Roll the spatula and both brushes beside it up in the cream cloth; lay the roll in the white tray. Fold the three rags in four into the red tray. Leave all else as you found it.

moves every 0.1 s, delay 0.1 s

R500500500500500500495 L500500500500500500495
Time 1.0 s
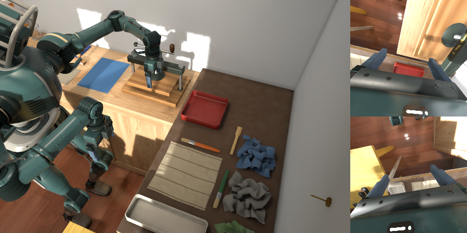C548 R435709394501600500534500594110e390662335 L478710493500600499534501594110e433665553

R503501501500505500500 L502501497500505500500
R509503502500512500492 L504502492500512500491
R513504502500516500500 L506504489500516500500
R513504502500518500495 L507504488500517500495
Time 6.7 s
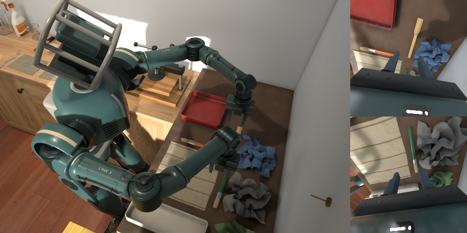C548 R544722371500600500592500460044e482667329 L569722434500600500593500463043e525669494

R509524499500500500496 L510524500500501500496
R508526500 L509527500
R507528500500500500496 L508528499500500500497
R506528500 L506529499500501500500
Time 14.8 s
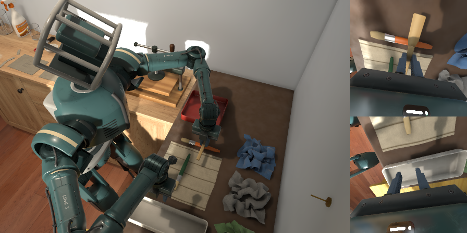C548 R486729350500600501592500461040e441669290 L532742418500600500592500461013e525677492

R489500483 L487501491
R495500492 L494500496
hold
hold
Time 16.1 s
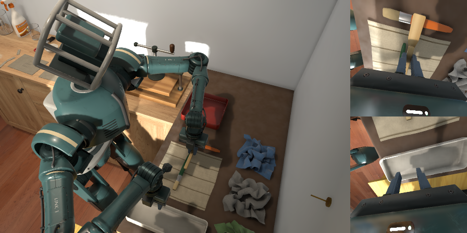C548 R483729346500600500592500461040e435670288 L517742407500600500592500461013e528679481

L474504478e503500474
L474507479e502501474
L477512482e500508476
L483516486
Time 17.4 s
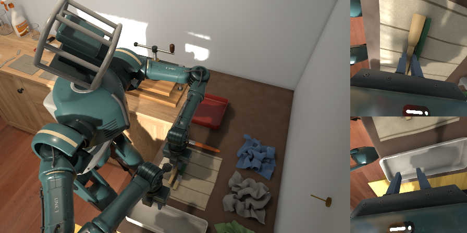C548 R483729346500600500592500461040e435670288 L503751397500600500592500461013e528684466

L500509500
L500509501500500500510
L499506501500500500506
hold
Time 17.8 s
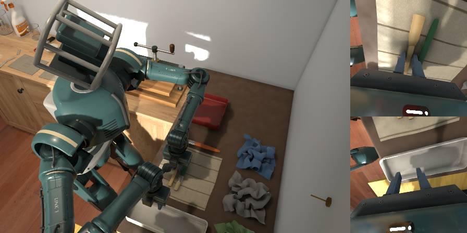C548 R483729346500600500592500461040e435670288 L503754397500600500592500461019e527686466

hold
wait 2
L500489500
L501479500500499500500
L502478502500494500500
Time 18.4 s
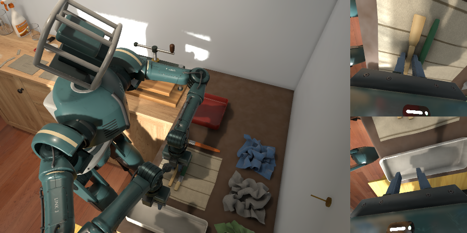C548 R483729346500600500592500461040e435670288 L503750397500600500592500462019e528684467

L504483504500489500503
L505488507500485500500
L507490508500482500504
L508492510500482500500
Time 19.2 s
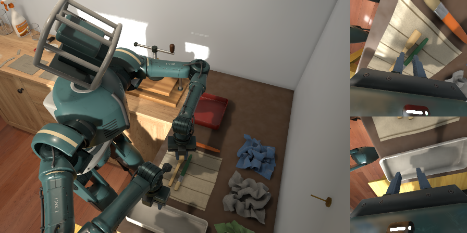C548 R483729346500600500592500461040e435669288 L510741405500600500600500510023e528680477

L513498516500482500504
L513498516500483500500
L514499516500483500500
L514500516500482500500
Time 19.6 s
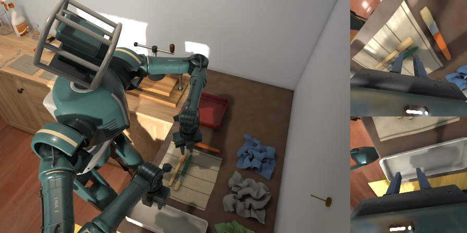C548 R483729346500600500592500461040e435669288 L515740411500600500595500532027e527680486

L514501517500482500500
L514501517500482500500
L514502516500482500503
L513503515500483500500
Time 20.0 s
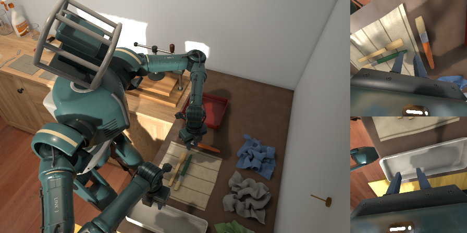C548 R483729346500600500592500461040e435669288 L522741419500600500580500560030e525680493

L512504514500483500500
L511505513500482499500
L510506512500482499500
L509507510500482500500e497500508
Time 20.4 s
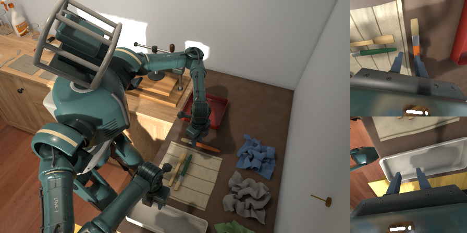C548 R483729346500600500592500461040e435669288 L527743424500600500561500579030e523681499

L508508509500482500504e497501508
L506510507500484500500e497504506
L504512505500486500500e498504504
L502508503500492500500
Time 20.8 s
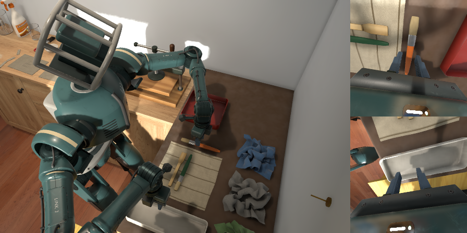C548 R483729346500600500592500461040e435670288 L530747428500600500540500592034e522682501

hold
hold
hold
L500504500500500500500
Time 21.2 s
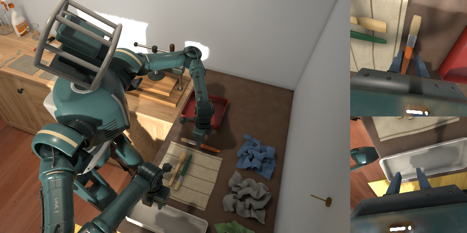C548 R483729346500600500592500461040e435670288 L530748428500600500538500593034e521682501

L500509500
L500511500
L500510500
L500509500
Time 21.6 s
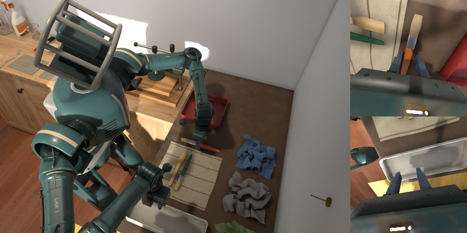C548 R483729346500600500592500461040e435670288 L530752428500600500538500593034e521684501

L500509500
L500506500
hold
hold
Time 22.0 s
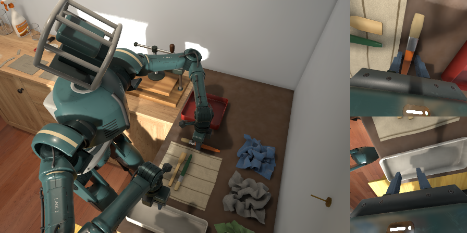C548 R483729346500600500592500461040e435670288 L530755428500600500538500593034e521686501

L500500500500500500466
hold
hold
hold
hold
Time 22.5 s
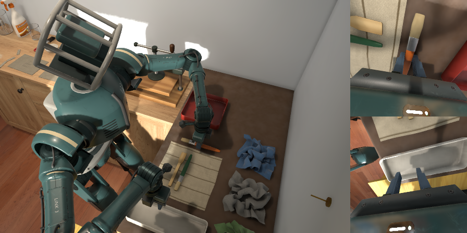C548 R483729346500600500592500461040e435670288 L530755428500600500538500593021e521686501

hold
L500488500
L500476500500501500500
L499476498500506500500
L497482496500512500500
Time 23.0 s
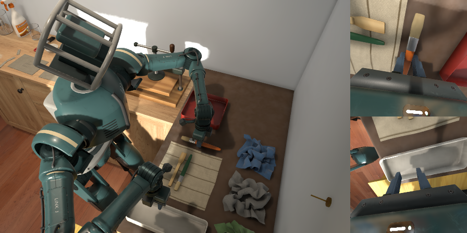C548 R483729346500600500592500461040e435670288 L530748428500600500539500592021e521683501

L495488493500515500500
L494491492500517500500
L493492490501518500500
L492494488501518500500
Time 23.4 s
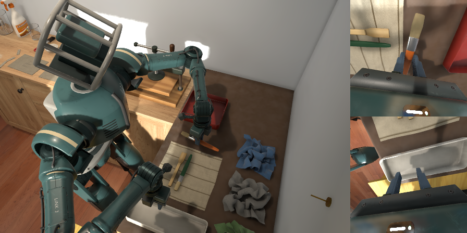C548 R483729346500600500592500461040e435670288 L528743424500600500563500578021e523681499

L491495487500517500500e505495488
L491495486500518500500
L490496485500518501500
L489498484500517501500
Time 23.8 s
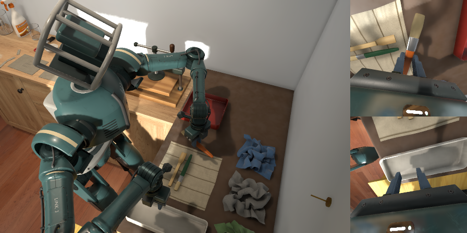C548 R483729346500600500592500461040e435670288 L523741418500600500581500558021e525679493

L489498484500517500500
L489498484500518500500
L489499484500518500500
L489500483500517500500
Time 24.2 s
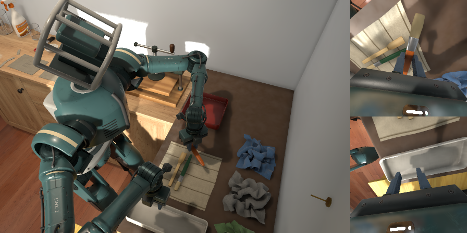C548 R483729346500600500592500461040e435670288 L518740411500600500594500534021e527680485

L488501484500517500500
L489502484500518500500
L489503485500518500500
L490503485500518500500e502498483
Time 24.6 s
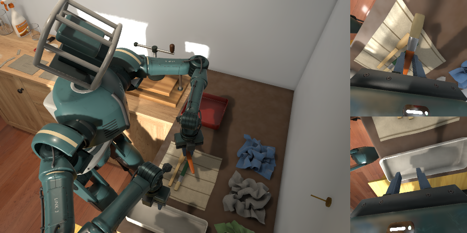C548 R483729346500600500592500461040e435670288 L513741404500600500600500508021e528680477

L491503486500518500500
L492504488500517500500
L493505490500517500500
L493505491500518500500
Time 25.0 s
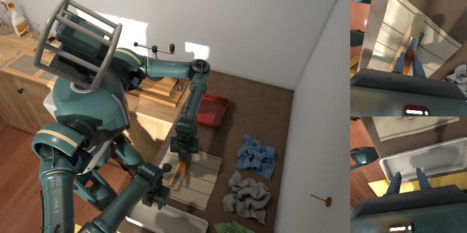C548 R483729346500600500592500461040e435670288 L510742399500600500598500481021e528680471

L495507492500517500500
L496509494500514500500
L498507497500509500500
hold
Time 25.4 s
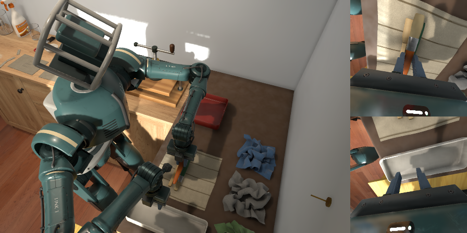C548 R483729346500600500592500461040e435670288 L508745396500600500593500462021e528682468

hold
hold
L500505500
L500510500
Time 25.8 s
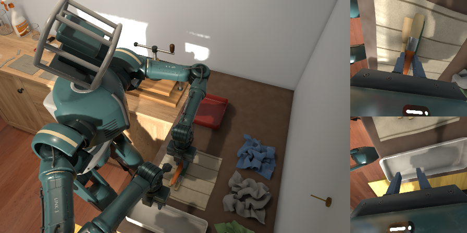C548 R483729346500600500592500461040e435670288 L508746396500600499592500461021e528682468

L500513500
L500512500500500500510
L500508500500500500509
hold
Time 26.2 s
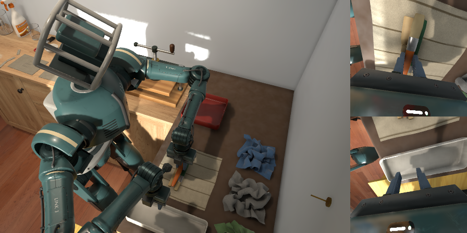C548 R483729346500600500592500461040e435670288 L508751396500600500592500461028e527685468

hold
hold
hold
hold
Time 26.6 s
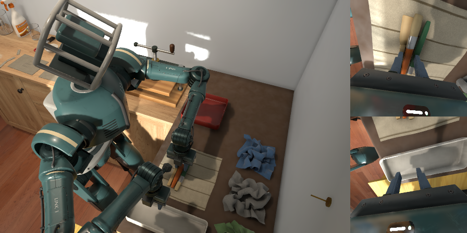C548 R483729346500600500592500461040e435670288 L508751396500600500592500461030e527685468

L500490500
R500500500500500500497 L500481502
R499500504 L500479509
R498501509500500500497 L498483518
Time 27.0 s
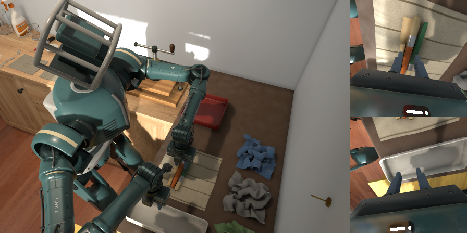C548 R483729347500600500592500461036e435670288 L508744399500600499592499461030e528682470

R497502516 L496488525e500490523
R497502523 L494492529e499490527
R496504529 L492496530e497495528
R496507532499499500496 L490500531
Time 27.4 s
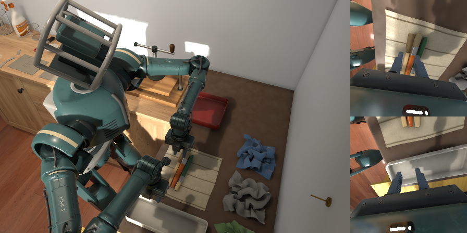C548 R482730356500600500592500461036e444670291 L505741410500600499592499461030e528678481

R496510533 L490503528
R497513531e531505518 L491506524
R498516529 L493508521
R498518526501500500497 L494510518
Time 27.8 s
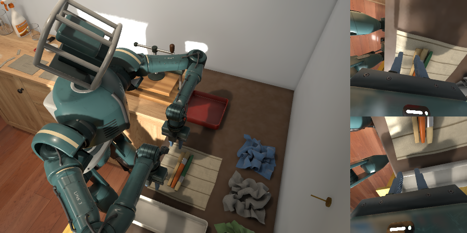C548 R481736370500600499592500462032e457673299 L502743421500600499592499461030e525679492

R498521522 L495512513
R499523516 L496514509501499500497
R500523510 L498514506501499500497
R500522506 L499512504
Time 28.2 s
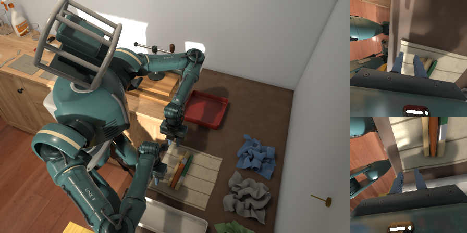C548 R481746377500600500592500462029e464679305 L500749425500600500592500462027e524682495

R499514503 L499507502
hold
hold
L500500499
hold
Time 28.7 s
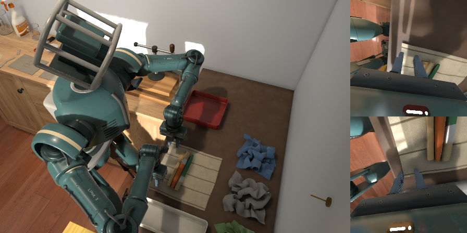C548 R480749378500600500592500462029e464682306 L500751426500600500592500462027e523683496

R501503499 L500503500
R501506499 L500506500
R500507500 L499508500
R500507500 L499508500
R501508500 L499507501
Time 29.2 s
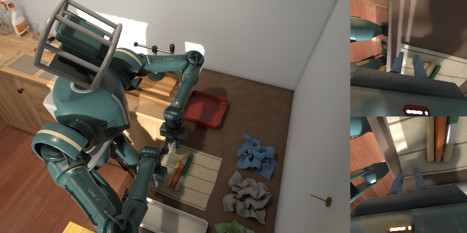C548 R481752378500600500592500462029e464683306 L499753426500600500592500462027e523685495

R501507500 L499506501
R500504500 L499504500
L499503500
hold
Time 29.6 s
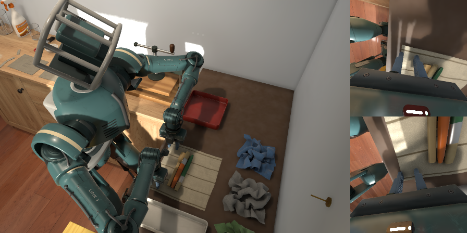C548 R481754378500600500592500462029e464684306 L499755426500600500592500462027e523686495

hold
R500501500
R500501500500500500495 L500501500500500500496
R501501500
R501501500500500500493 L501501500500500500493
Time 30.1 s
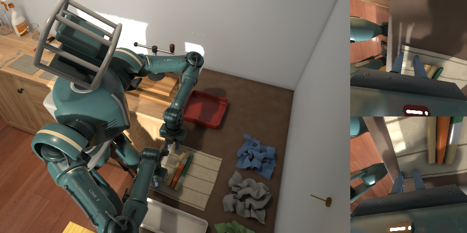C548 R481754378500600500592500462020e464684306 L499755426500600500592500462020e523686495

R502501500
R502501499500500500497 L502501500500500500493
L502501499
R501501499500500500496 L502501499500500500497
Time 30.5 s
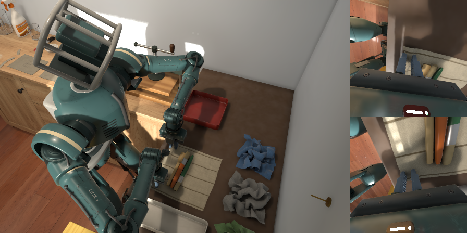C548 R482754377500600500592500462011e464684306 L500755426500600500592500461010e523686496

R502501499 L502501500
R502501500500500501497 L503501500500500500497
R502501500
R501501500500500500503 L502501499500500500504
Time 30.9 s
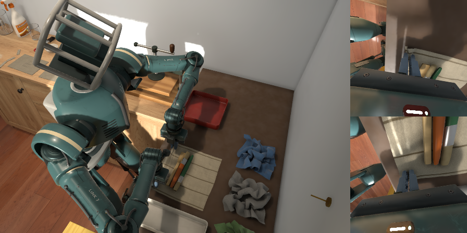C548 R482754377500600500592500462005e464684306 L500755426500600500592500461005e523686496

hold
R500501499500500500495 L501501500500500500495
hold
hold
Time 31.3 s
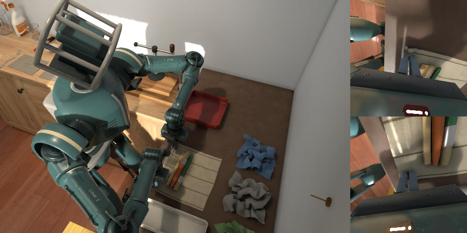C548 R482754377500600500592500462000e464684306 L501755425500600500592500461002e523686496

R500501500
hold
hold
hold
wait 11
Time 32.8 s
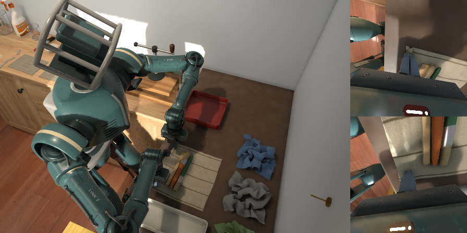C548 R483754377500600500592500462000e464684306 L501755425500600500592500461002e523686496

hold
hold
hold
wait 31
R500498500
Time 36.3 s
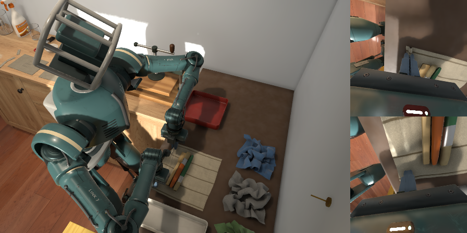C548 R483754377500600500592500462000e464684306 L501755425500600500592500461002e523686496

R500495500500500500510
R499496500
R498499501500500500519
hold
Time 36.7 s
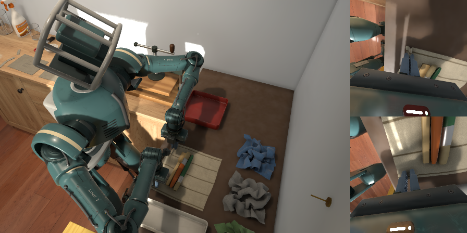C548 R482753377500600500592500462019e464684306 L501755425500600500592500461002e523686496

R499500501500500500512
R499500500
R499500500
R499502500
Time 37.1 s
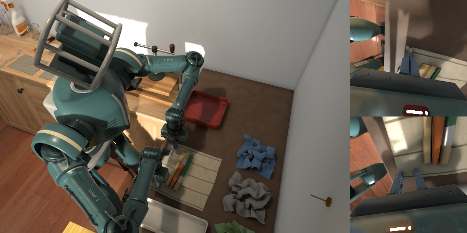C548 R482753377500600500592500462029e464684306 L501755425500600500592500461002e523686496

R499504500
R500504500e501499501
R500504500
hold
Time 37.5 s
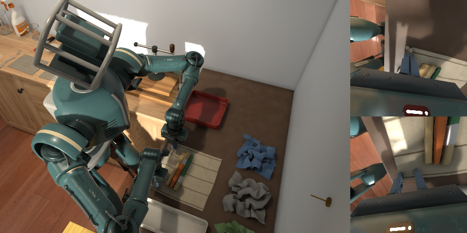C548 R481754377500600500592500462029e464684306 L501755425500600500592500461002e523685496

R500502500
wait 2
R501502500500500501492
hold
R502502500
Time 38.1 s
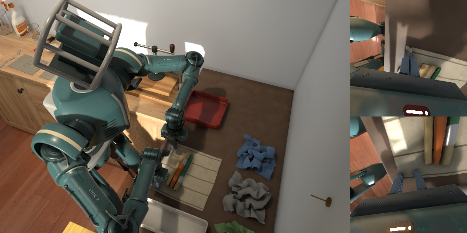C548 R482754377500600500592500462022e464684306 L501755425500600500592500461002e523686496

R501502500500500500491
hold
R500502500500500501497
R501502500
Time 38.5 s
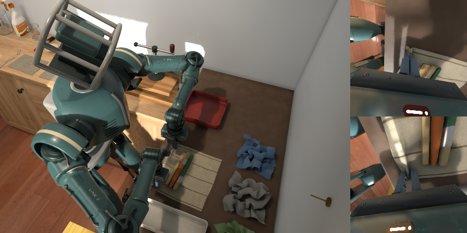C548 R482754377500600500592500461010e465684306 L501755425500600500592500461002e523686496

R501502499500500500497
R501502499
R501502499500500500503
R501502499500500501495
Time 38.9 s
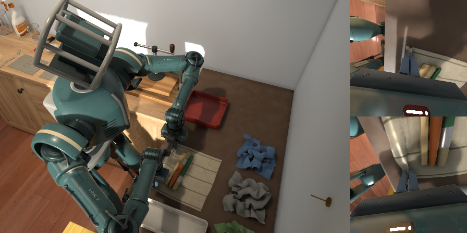C548 R483754377501600500592499462008e464684306 L501755425500600500592500461002e523686496

hold
hold
R500502500
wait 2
R501496499502500504500 L501496499501500504500
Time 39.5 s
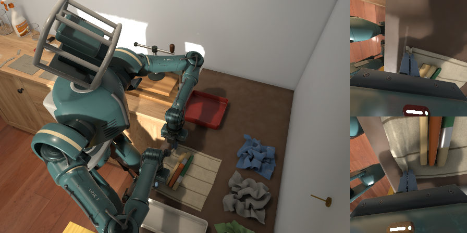C548 R483754377500600500592500462002e464683306 L501755425500600500592500461002e523686496

R502490499503500507500 L502491499503500507500
R504487498503501509500 L504488498503500509500
R505488498503501510500 L505488498503500509500
R506489498503500510500 L506489497503500510500
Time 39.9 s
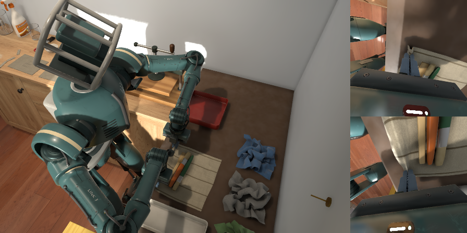C548 R484750376487599505591514461002e464681305 L502750425488599504592513462002e524683495

R508490497503500509500 L507491497503501510500
R509492496503500509500 L508492496503501509500
R509493496503500509500 L509494496503500509500
R510494496503500509500 L510495495503500509500
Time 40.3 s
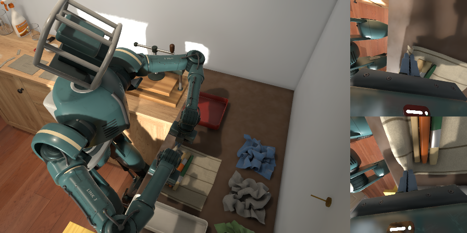C548 R488746375474596509588528462002e465681306 L506747423474596509588528462002e525682492

R511496496503500509500 L511496495503500509500
R511498495502500509500 L511497495503500509500
R511499495502500508500 L511499495503500508500
R511499495502501508500 L511500495503500508500
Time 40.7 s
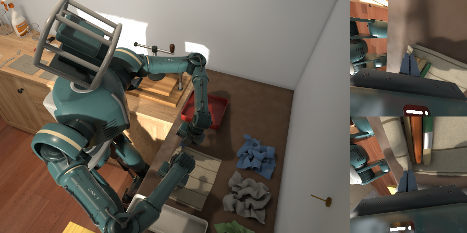C548 R492744373463592513584539463002e467682308 L510746421463592513584539463002e526683487

R511500495502501508500 L511501495503501508500
R511502495503500507500 L511502495502501507500e503501485
R510503495503500507500 L511502495502500507500
R510504496502500507500 L511503495503500507500
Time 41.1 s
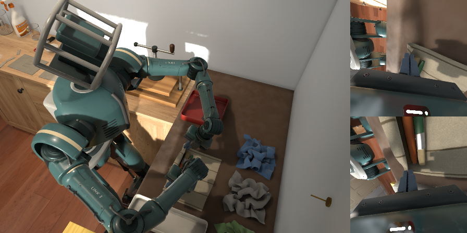C548 R497745370452586517579551465002e469684311 L515746419453586517579550464002e527684481

R510504496502500506500 L510504496503500506500
R506503498501500504500 L506503498501500504500
L502501499
L500500500500500500500
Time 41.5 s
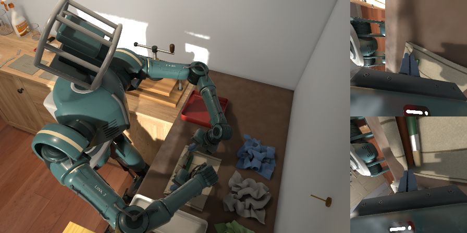C548 R500746369446582519574557466002e471686314 L518747417446582519575557466002e527686477

hold
R500500499500500500510 L500500500500500500510
L501500500
R501499499500500500521 L502500499500500500518
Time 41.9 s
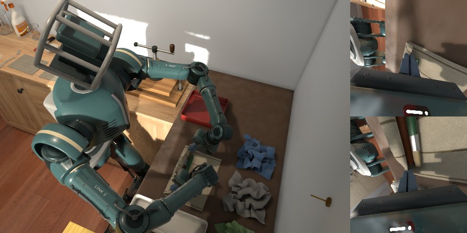C548 R500746369446582519575557466011e471686314 L519747417446582519575557466012e527686477

R502499499
R503500500500500500516 L501499500500500500516
R502500500 L501499500
R501500500
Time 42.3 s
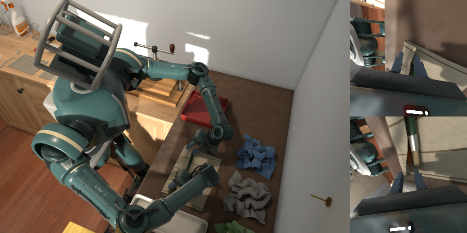C548 R501746369446582519575557466036e472686314 L519747417446582519575557466036e527686476

R501500499 L501500499
hold
hold
hold
